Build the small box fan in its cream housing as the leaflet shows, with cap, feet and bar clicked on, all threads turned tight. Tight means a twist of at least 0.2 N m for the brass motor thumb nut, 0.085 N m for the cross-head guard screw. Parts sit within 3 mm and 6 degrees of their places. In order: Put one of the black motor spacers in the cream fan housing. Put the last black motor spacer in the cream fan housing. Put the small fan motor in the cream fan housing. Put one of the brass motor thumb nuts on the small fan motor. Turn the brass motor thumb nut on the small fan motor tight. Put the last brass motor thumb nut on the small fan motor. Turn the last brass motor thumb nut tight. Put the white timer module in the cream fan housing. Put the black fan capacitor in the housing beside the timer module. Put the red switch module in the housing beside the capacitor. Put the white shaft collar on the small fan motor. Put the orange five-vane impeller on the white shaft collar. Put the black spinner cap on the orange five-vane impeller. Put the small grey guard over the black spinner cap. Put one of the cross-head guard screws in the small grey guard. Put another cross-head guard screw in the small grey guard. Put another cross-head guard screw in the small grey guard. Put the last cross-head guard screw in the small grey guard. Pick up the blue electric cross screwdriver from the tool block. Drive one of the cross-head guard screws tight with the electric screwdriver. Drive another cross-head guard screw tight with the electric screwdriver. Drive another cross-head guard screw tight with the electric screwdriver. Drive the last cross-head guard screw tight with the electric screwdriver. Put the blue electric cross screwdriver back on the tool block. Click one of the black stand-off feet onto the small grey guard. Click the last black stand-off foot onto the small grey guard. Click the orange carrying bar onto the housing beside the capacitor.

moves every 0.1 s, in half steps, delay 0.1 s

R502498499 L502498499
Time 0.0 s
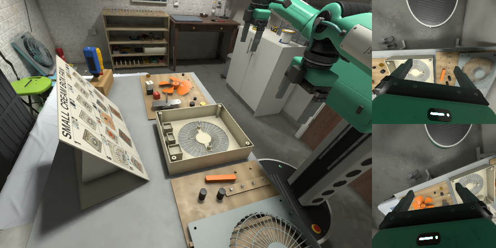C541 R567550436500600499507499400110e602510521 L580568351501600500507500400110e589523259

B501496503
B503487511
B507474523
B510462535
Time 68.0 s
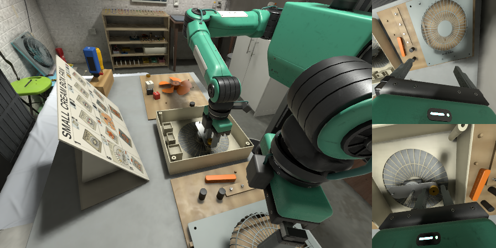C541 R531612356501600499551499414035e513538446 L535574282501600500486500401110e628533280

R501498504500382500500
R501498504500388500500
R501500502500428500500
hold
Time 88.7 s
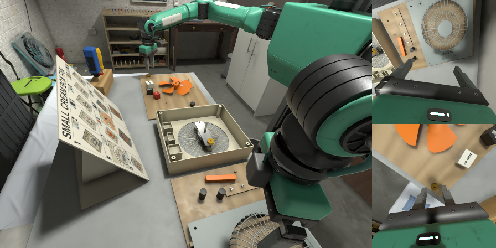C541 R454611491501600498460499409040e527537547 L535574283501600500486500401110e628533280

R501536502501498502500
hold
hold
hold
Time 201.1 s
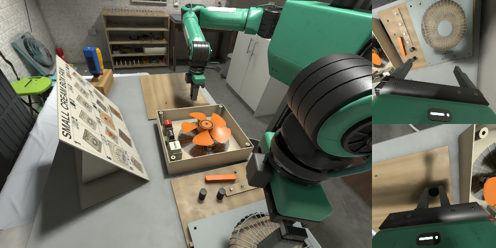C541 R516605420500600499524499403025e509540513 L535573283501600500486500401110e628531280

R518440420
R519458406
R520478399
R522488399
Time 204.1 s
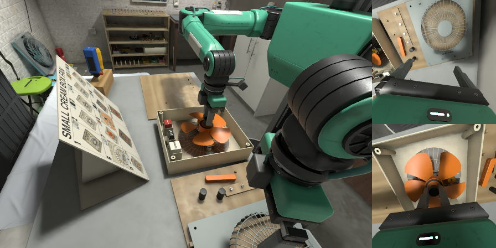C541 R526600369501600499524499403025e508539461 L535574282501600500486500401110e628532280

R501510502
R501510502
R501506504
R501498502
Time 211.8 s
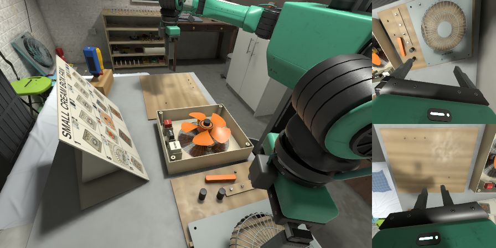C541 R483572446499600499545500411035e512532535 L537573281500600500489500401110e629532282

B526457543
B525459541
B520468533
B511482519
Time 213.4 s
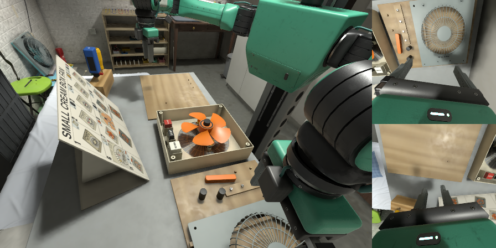C541 R464573436500600499556499417035e483532527 L538574278501600500502500400102e629532291

L458522448500490500500
L450540440500486500500
L454562443498484501500
L463578455499484503500
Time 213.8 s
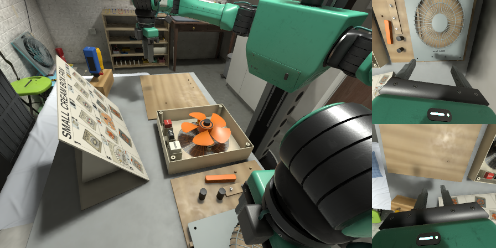C541 R464573436500600499556499417035e483532527 L528582267501600500511500401094e617535294

L474592467499484503500e450538515
L482598477499484503500e463538515
L490598487498484501500
L495590493500486500500
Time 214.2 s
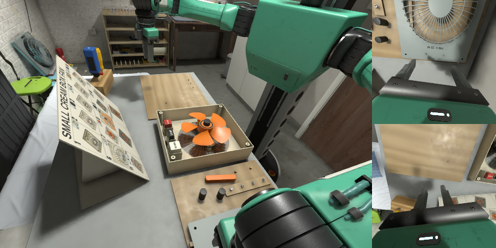C541 R464573436500600499556499417035e483532527 L523601261500600500522500403094e610543297

L499570498500488500500
L502546499
L503520501499496503500
hold
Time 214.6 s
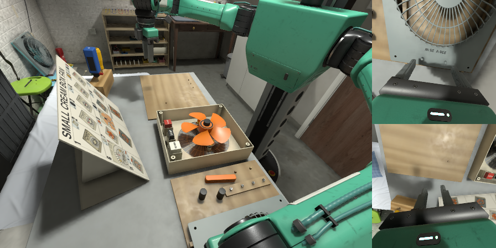C541 R464573436500600499556499417035e483532527 L523613261500600501528501404094e609549298

hold
hold
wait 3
L500512500
L500522500499502498500
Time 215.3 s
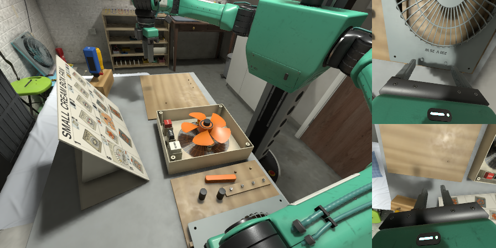C541 R464573436500600499556499417035e483532527 L523613261499600500529501404094e609549298

L501520502
hold
hold
hold
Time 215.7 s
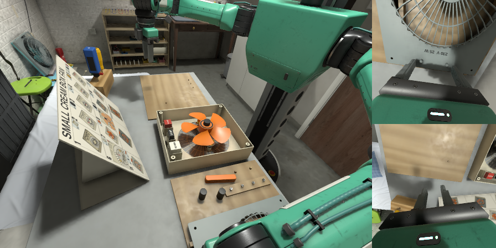C541 R464573436500600499556499417035e483532527 L523616261500600500528500404094e608550299

hold
hold
L503502501
L503506501
L503510501
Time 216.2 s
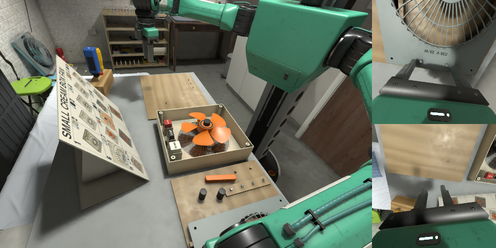C541 R464573436500600499556499417035e483532527 L523617261500600500528500404094e608551299

L503510501
L503510501
L503508501
L503498501
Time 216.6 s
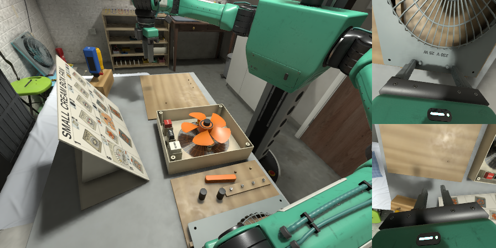C541 R464573436500600499556499417035e483532527 L523619261500600500528500404094e607552299

hold
hold
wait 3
L503498501500500500460
L501498502500500500460
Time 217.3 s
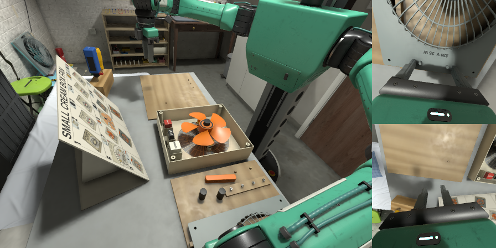C541 R464573436500600499556499417035e483532527 L523619261500600500528500404094e607552299

L501498502500500500460
L501498502500500500490
L503498501500500500490
L503498501500500500490
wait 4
L503480501
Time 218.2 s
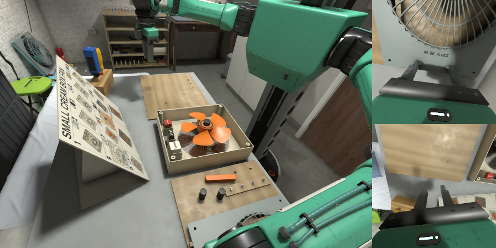C541 R464573436500600499556499417035e483532527 L523619261500600500528500404077e607552299

L503462501
L503444503
L503438512500500500500
L496430527
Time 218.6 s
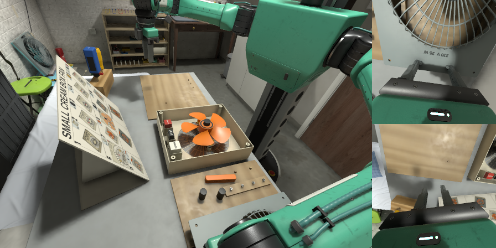C541 R464573436500600499556499417035e483532527 L523610261499600500528500404077e609548298

L492430544
L490440562e497476499
L486452572e494476500
L484466579
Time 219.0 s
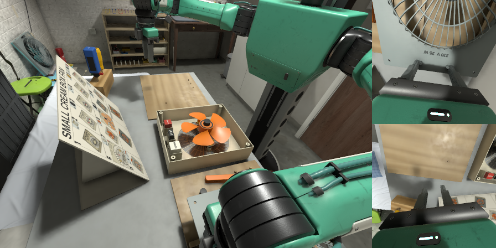C541 R464573436500600499556499417035e483532527 L520598273499600500528500404077e612543296

L483474582
L484478584
L484482584
L483488586
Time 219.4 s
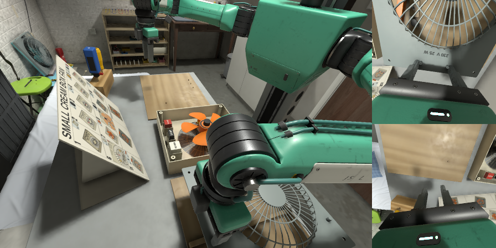C541 R464573436500600499556499417035e483532527 L516594290499600500528500404077e610542297

L483492586501502497500e475496512
L484494586
L484494584
L483498586502502499500
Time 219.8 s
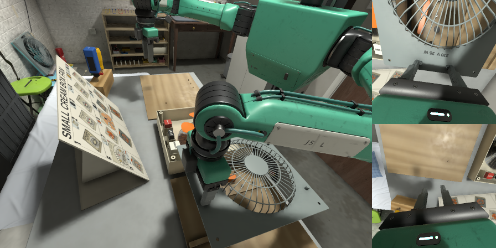C541 R464573436500600499556499417035e483532527 L512593308499600500528500404077e606541299

L483496586
L484498586
L484498584e461500522
L483498586e458498525
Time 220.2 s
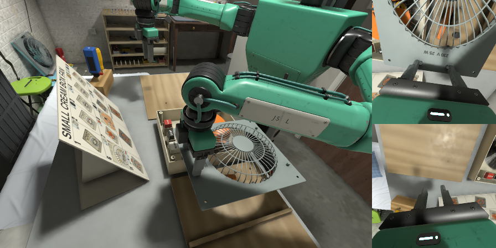C541 R464573436500600499556499417035e483531527 L509593325499600500527500404077e600542302

Re497502493 L482498585e455496527
L484500586501502497500
L484500584
L484498584
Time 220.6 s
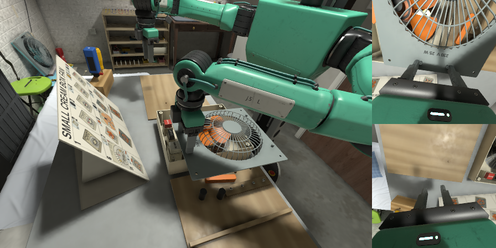C541 R464573437500600499556499417035e483532527 L504593343499600500527500404077e591542307

L485504581
L489506565500502500500
L492508546
L498504522
